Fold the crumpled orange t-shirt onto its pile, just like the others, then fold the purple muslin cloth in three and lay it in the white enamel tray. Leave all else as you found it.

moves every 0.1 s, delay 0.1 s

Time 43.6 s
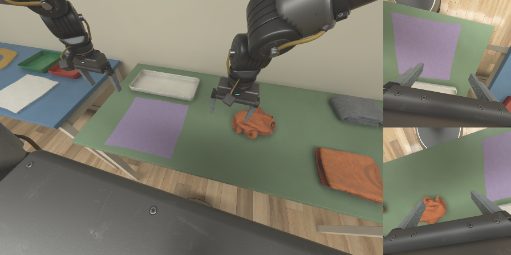C556 R531592327500600500404500528110e570485289 L414587358500600500404500528110e380497310 E517555

hold
E491500
E467499
E433499
E400498
E375498
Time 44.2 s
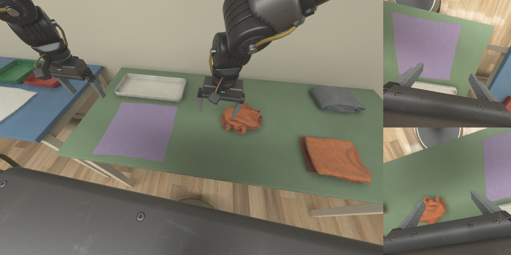C556 R516592331500600500401500513110e560485299 L396587343500600500401500513110e369497290 E508555

E365497
E371497
E392498
E426499
hold
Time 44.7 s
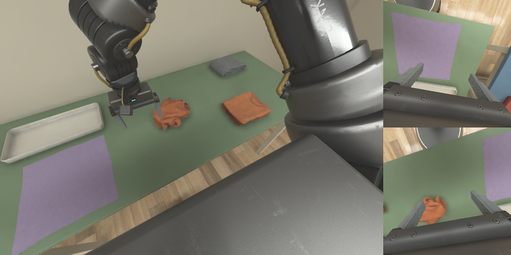C555 R452592321500600500413500451110e507486321 L349587258500600500413500451110e360497200 E471554

hold
hold
hold
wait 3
B500500497
B500500490
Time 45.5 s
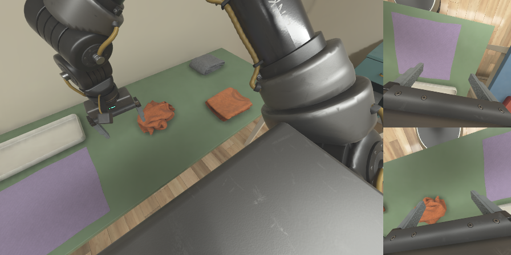C555 R444592316500600500418500443110e498486322 L347587243500600500418500443110e363497187 E466554

B500500479
R501500501 B500500468
L501499502 B500500457
B500500448
R502500501 L501499502 B500500440
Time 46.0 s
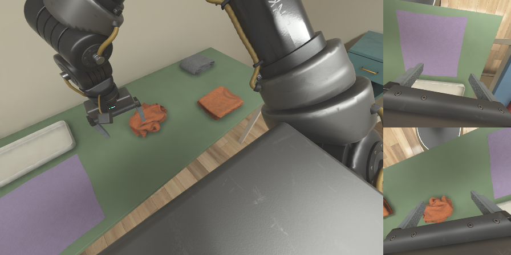C555 R444592316500600500418500443110e498486322 L347587244500600500418500443110e364497187 E466554

B500500433
L501500501 B500500427
B500500423
B500500418
B500500415
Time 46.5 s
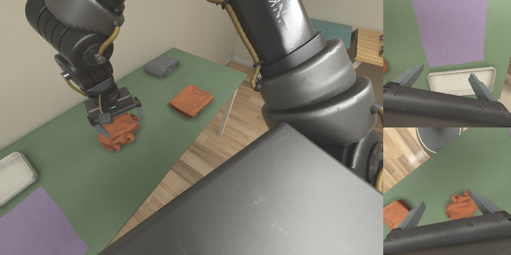C555 R444592316500600500418500443110e498485322 L347587244500600500418500443110e363497187 E466554

L501499501 B500500416
B500500417
B500500418
B500500422
B500500428
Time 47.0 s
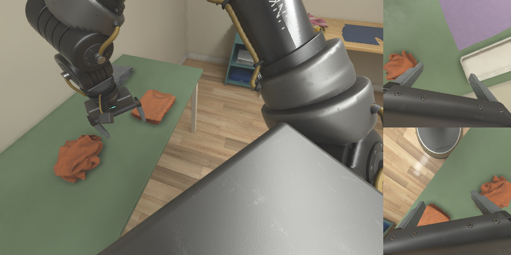C555 R444592316500600500418500443110e498485322 L347587244500600500418500443110e363497188 E466554

L500500499 B500500435
B500500443
L500500498 B500500451
B500500461
B500500472
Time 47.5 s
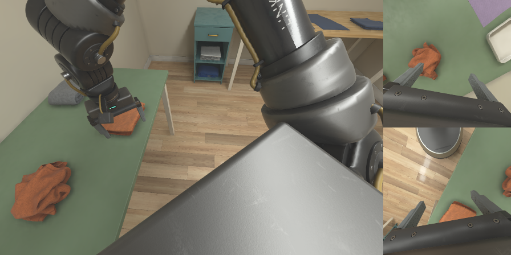C555 R444592316500600500418500443110e498485322 L347587244500600500418500443110e363497187 E466554

R499500499 L500500499 B500500482
L500500497 B501500492
B509500499
L499500499 B523500501
B539500501
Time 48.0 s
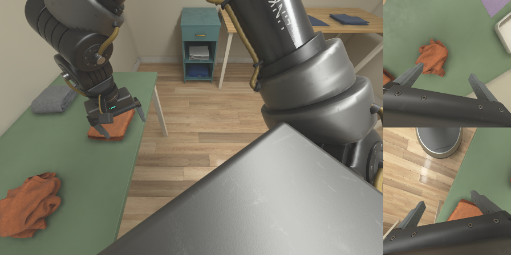C555 R444592316500600500418500443110e497486322 L347587243500600500418500443110e363497187 E466554

B550500500
B558500500
B557500500
B552500500
B539500500
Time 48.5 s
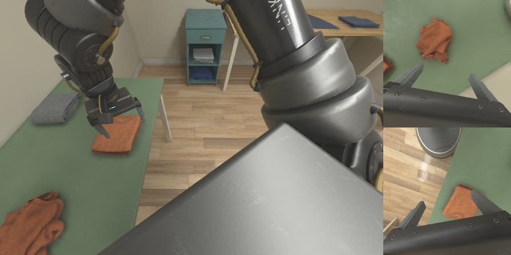C555 R444592316500600500418500443110e498485321 L347588243500600500418500443110e364497186 E466554

B525500500
B508500501
B500500507
B499500517
B500500529
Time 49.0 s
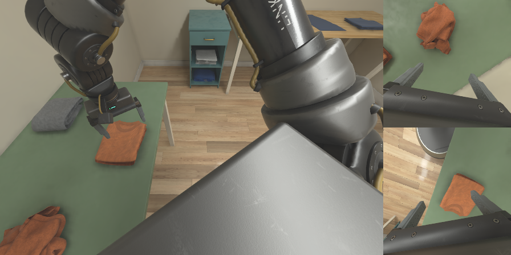C555 R444592316500600500418500443110e498486321 L347588243500600500418500443110e364497186 E466554

R497501501 L498502500 B500500539
B500500547
B500500555
R501498497 L501498498 B500500564
L501498498 B500500570
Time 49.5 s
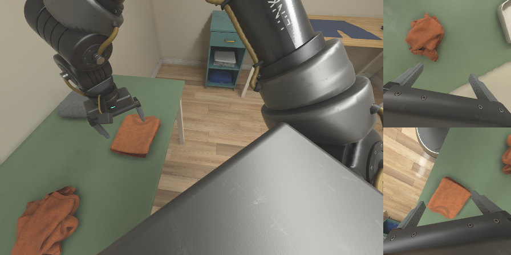C555 R444592316500600500418500443110e498486321 L347588243500600500418500443110e364497186 E466554

B500500576
R499501500 L500501499 B500500579
B500500581
B500500583
B500500584
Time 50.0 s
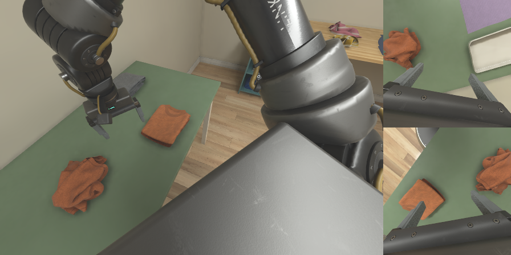C555 R444592315500600500418500443110e498486321 L347588243500600500418500443110e364497186 E466554

B500500584
B500500580
B500500578
B500500571
B500500565
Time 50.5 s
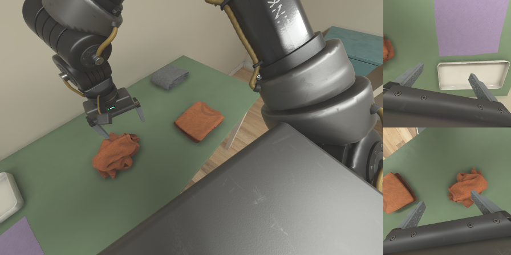C555 R444592315500600500418500443110e498486321 L347588243500600500418500443110e364497186 E466554

L501499501 B500500558
R501500501 B500500551
B500500542
R501500501 L500500501 B500500531
B500500521
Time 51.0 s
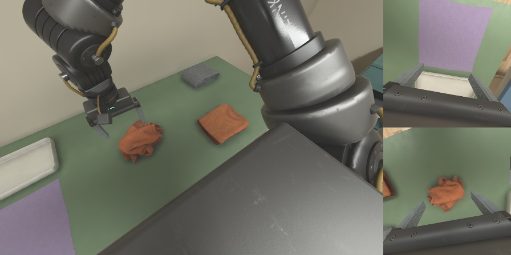C555 R444592316500600500418500443110e498486322 L347587243500600500418500443110e364497186 E466554

L501499502 B500500511
R502500501 L501499502
hold
hold
hold
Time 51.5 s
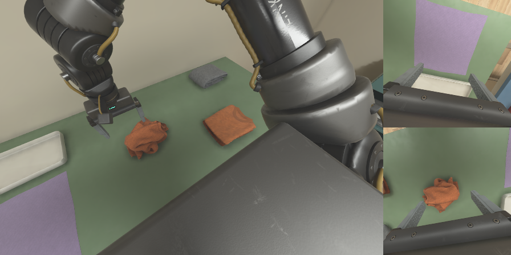C555 R444592316500600500418500443110e498486322 L347587243500600500418500443110e363497187 E466554

hold
E510501
E536503
E569506
E598508
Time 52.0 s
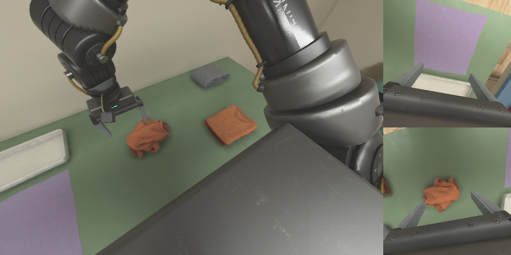C555 R447592318500600500416500446110e501486322 L348587249500600500416500446110e362497192 E468555

E611509
E602508
E574506
hold
hold
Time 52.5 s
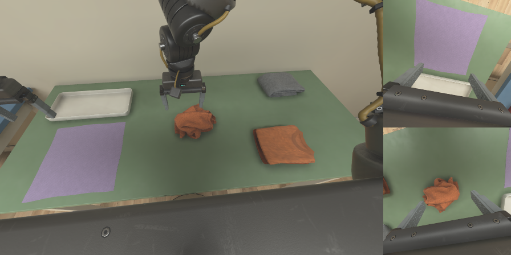C557 R495591333500600500400500493110e545485310 L375587320500600500400500493110e360496263 E496557

hold
hold
hold
hold
R501500500500501500460
R503500502500504500500
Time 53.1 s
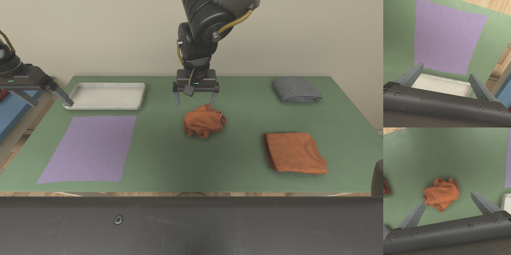C558 R502591333500600500400500499110e550485307 L381586328500600500400500499110e362496272 E500557

R506500504500508500500
R510500507500512500500
R512500509500516500500
R513501510500517500500
R513501510500518500500
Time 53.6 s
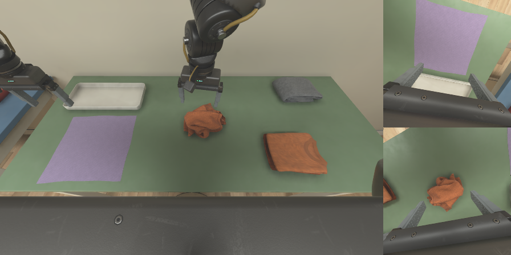C558 R506591336500600500402500519102e553485309 L381586328500600500400500499110e362496272 E500557

R512501510500518500500
R512501510500518500500
R512502510500517500500
R512502510500517500500
R511502510500518500500e514510508
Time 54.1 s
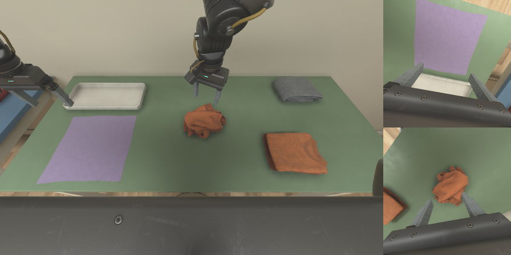C558 R512592341500600500411500546070e559488311 L381586328500600500400500499110e362496272 E500557

R511501510501518500500e514511509
R510502509500518500500
R509502509500517500500
R509503509500517500500
R508502510500518500500
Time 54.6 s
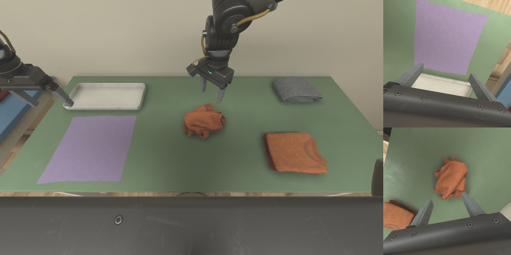C558 R517593346500600500432500574070e564493315 L381587328500600500400500499110e362496272 E500557

R508502510500518500500
R507503509500517500500
R506503509500517499500
R505503509500517499500
R504503509501518500500
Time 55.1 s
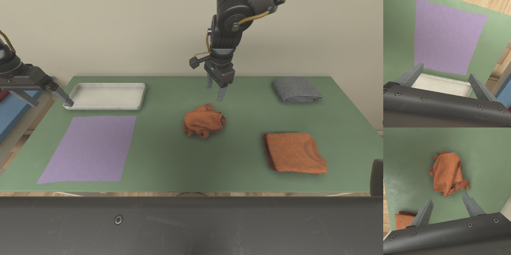C558 R521595351500600500459500591070e567496317 L381587328500600500400500499110e362496272 E500557

R503503510501518500500
R503503510500518500500
R501503510500517501500
R500504509501517501500
R500504510502517501500
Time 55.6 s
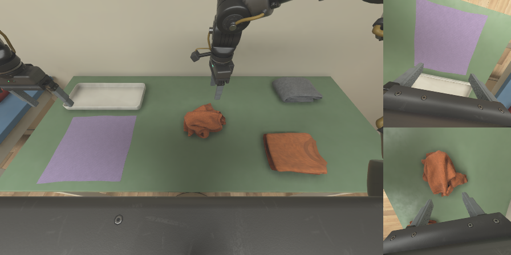C558 R522596357499600500490500599070e568500320 L381587328500600500400500499110e362496272 E500557

R501504510502517501500
R501505510502517502500
R501506510502518502500
R500506510502518501500
R500506510502517501500
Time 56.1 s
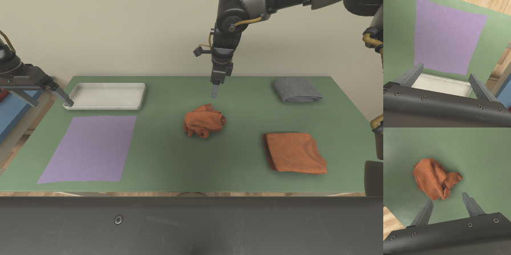C558 R522599362498600504522497598070e569504322 L381587328500600500400500499110e362496272 E500557

R499506509502517501500
R500507510502517502500
R500508510502517502500
R501508510502517501500
R500508509502518501500
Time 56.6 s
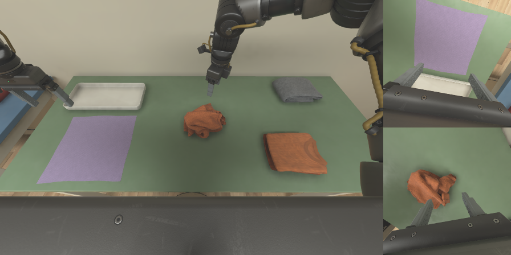C558 R522603367497600508550495586070e569510324 L381587328500600500400500499110e362496272 E500557

R500508509502518502500e497507503
R500509510502517502500e498508503
R500510510502517501500
R500510509502517501500
R500509510502517502500
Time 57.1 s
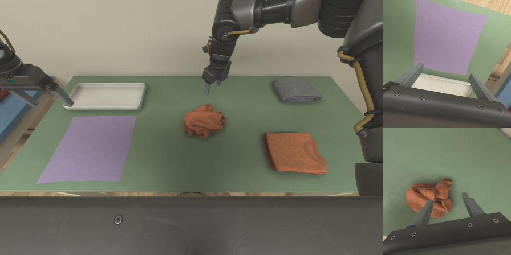C558 R522607372498599512575494566070e568514326 L381586328500600500400500499110e362496272 E500557

R500510509502517502500
R500510509502517501500
R500511509502518501500
R500510510502518501500
R500510509502516502500
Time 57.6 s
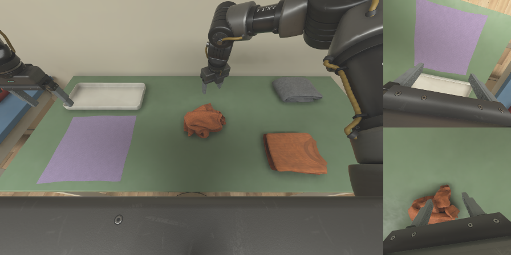C558 R522613377499599516592494539070e566521328 L381586328500600500400500499110e362496272 E500557

R500508507502513501500
R500506505501510501500
R499503502
hold
R500500500500500500500
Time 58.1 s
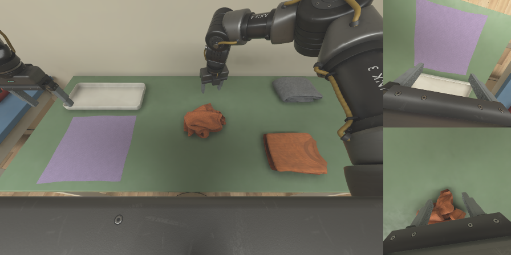C558 R522616380501599517597496522070e564525329 L381586328500600500400500499110e362496272 E500557

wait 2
L499500500
L497500499501499499500
L494500497501497499500
L490500494502496498500
L486501493502495497500e489505484
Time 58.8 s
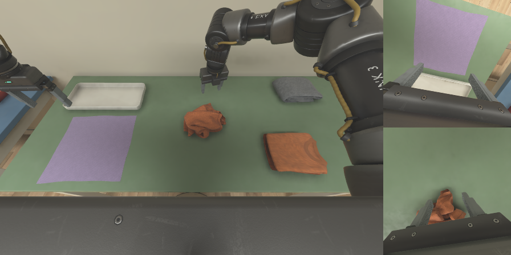C558 R522616380501599517597496522070e564525329 L379586327501600501400501497110e361497271 E500557

L484503491502493497500e488507481
L483505490503492496500e485511478
L483507488503491495500e482516474
L483510487504491493500e482519473
L484514486503491492500e480525472
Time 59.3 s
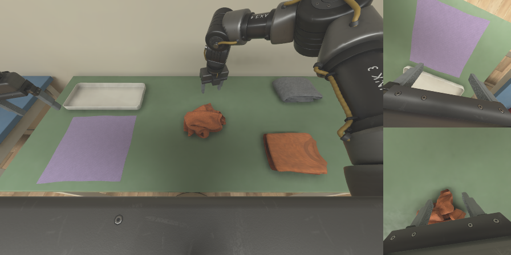C558 R522616380501599517597496522070e564525329 L371589322508599507402509483110e354502260 E500557

L488518487503491491500e480530473
L493522488503491490500e481535474
L499527490504491489500e483541476
L507530493503492487500e484546479
L515533497503494486500
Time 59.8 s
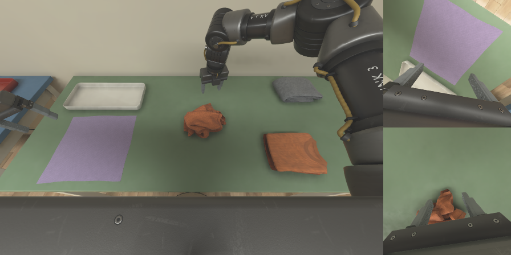C558 R522616380501599517597496522070e564525329 L367600316525596516409529469110e344519246 E500557

L524535502503496485500e490554491
L535535507503498485500e494558499
L545533512502500484500e498560508
L556530517502503484500e503560519
L565526520502506484500e509559526
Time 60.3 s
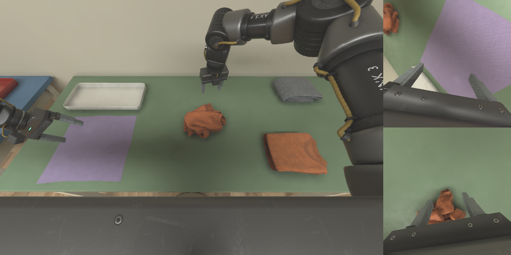C558 R522616380501598517597496522070e564525330 L384618319549584521422554468110e340548243 E500557

L573519523503508486500e514554535
L580513523502510487500e519548543
L584505522502512489500e524539550
L588500518501515490500e529530557
L586496513500516493500e533520560
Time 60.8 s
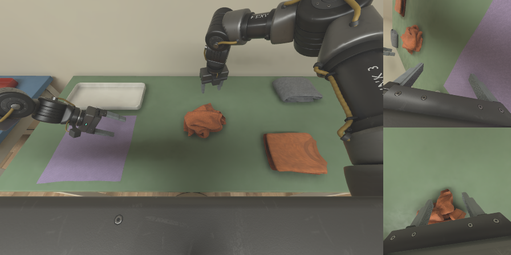C558 R522616380501599517597495522070e564525329 L424625331571570513432572483110e348574263 E500557

L585493507499516496500e538511563
L580491501499517500500e541500563
L572490496499517503500e543491560
L564490493500516507500e545483557
L556491490501516510500e547476553
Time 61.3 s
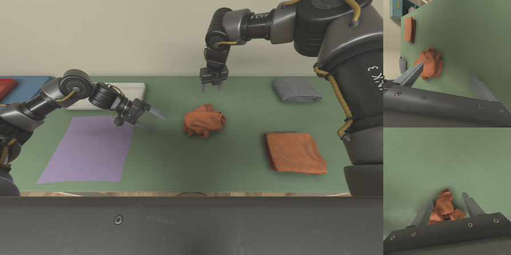C558 R522616380501599517597496522070e564525329 L465622333572568490431573502110e368578295 E500557

L547493489502515512500e548469548
L538495489503514513500e547462542
L529497491504512515500e547458536
L521498493506511516500e545457529
L514498496507510517500e546458524
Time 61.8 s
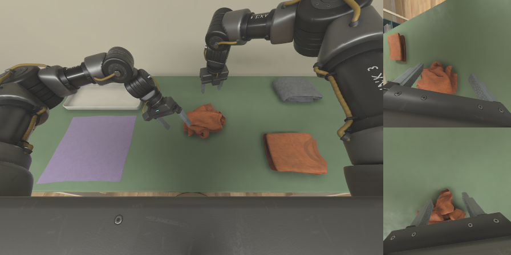C558 R522616380501599517597496522070e564525329 L486619328550584478419554524110e392561319 E500557

L508499499508508517500e543457519
L504498502508506516500e539458513
L499498504509505515500e535463508
L496497506509504514500e534464504
L494497508508504513500e530468502
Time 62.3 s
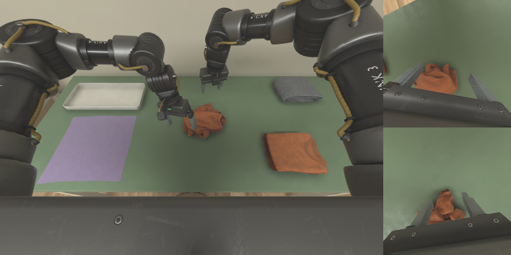C558 R522616380501599517597496522070e564525329 L489619329521597487412525540110e413541328 E500557

L494496508507503511500e525474500
L494496508507502510500e522477499
L494497507506501508500e519480498
L495497506504501506500e514485498
L497497504503500504500e510490498
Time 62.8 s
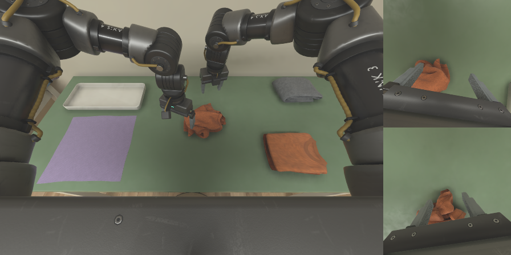C558 R522616380501599517597496522070e564525329 L486617333503600498411504545110e426527328 E500557

L498498502502500502500
hold
hold
hold
R508500495501497501460 L501500500501500499460
R517500489502493502500 L501500501503501498460
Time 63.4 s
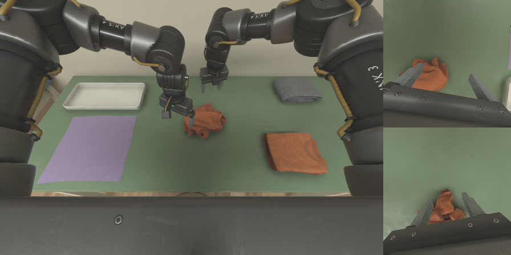C558 R522616380501599517597496522070e564525329 L485616334500600500411500546110e428524328 E500557

R525499483504488503500 L501501502505501498460
R528499479504485504500 L502501502506501497460
R528501478504484505500 L501502502507501496464
R525502480504484505500 L500504502507502496500
R522502481504484505500e545499485 L501505502506502496500
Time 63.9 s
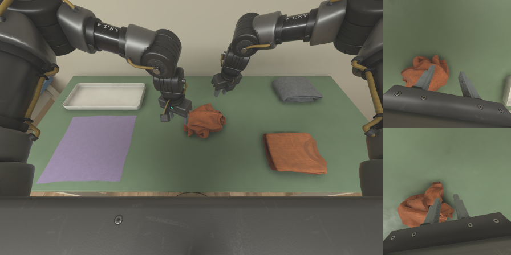C558 R533616372491597522591499542030e586523326 L485617335505600509412500547051e425525328 E500557

R519502483504485505500 L501505503506502496500
R517502483504485505500 L501505503507501497500
R514503484505484505500 L501506503507501497500
R511503486505484505500 L502507503507502496500
R510504488504484504500 L501508503507502496500
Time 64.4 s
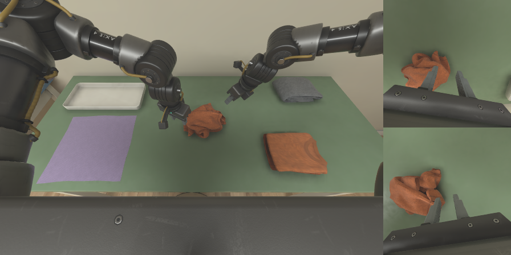C558 R543617363476594526576502565030e608524318 L486619336511597520413500550044e423527328 E500557

R507504490504484504500 L500509503506501496500
R505505491504484505500 L501509504506501496500
R503505493504484505500 L501509503507502496500
R502506495504485504500 L501509503507502496500
R500509496503488503500 L501511503505501497500
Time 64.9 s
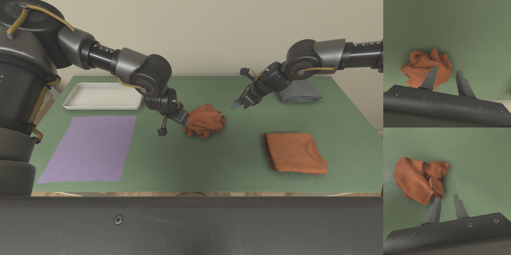C558 R546619358461589524554501584030e621529311 L487624338519593531415500552044e419533329 E500557

R496512498502492503500e502508500 L502514502503500498500
R492520499 L503518502
R488526500 L504522503
R487528500500500500500 L504522503e505518503
R488526501 L504520503e505514502
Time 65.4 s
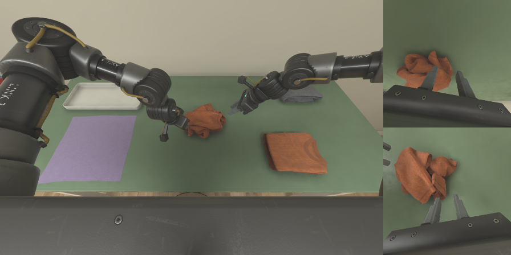C558 R544628357455587521543500590030e621536313 L488632339522591536415500553044e419542329 E500557

R490521501 L504516503
R491518501 L503513503
R492515503 L502512503
R493513505 L502510505
R494510504 L502507504
